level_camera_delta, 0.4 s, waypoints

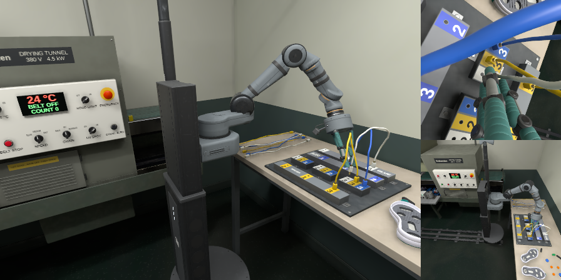R 537 434 844, 10 85 -51, 17 -52 -84, 17. Base. Camera 1385, -2 34 94, 100 5 0

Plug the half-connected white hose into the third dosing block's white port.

R499514500503501495483 B500500500
